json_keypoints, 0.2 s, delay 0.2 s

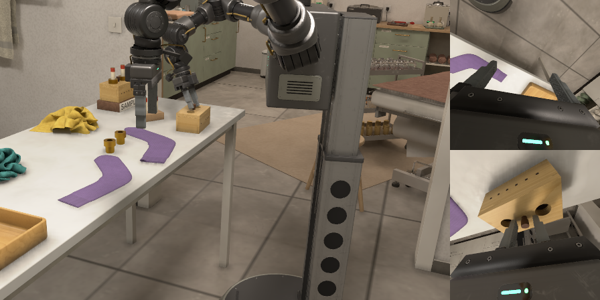R 403 -364 93, -37 16 -91, -40 -92 0, 32. L 408 467 284, 0 0 -100, 0 100 0, 110. Base. Camera 174 1539 601, 5 -94 -34, -100 -7 5
{"right": {"points": [447.1, -383.1, 202.8, 412.9, -340.1, 93.0, 392.2, -388.0, 93.1]}, "left": {"points": [407.8, 466.7, 403.8, 407.7, 531.7, 283.7, 407.8, 401.7, 283.8]}, "base": [0.0, 0.0, 0.000]}

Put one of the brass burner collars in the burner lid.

{"right": {"points": [478.4, -341.8, 236.4, 460.3, -294.1, 123.5, 427.3, -346.0, 123.6]}, "left": {"points": [407.7, 466.9, 403.8, 407.7, 531.9, 283.7, 407.7, 401.9, 283.8]}}
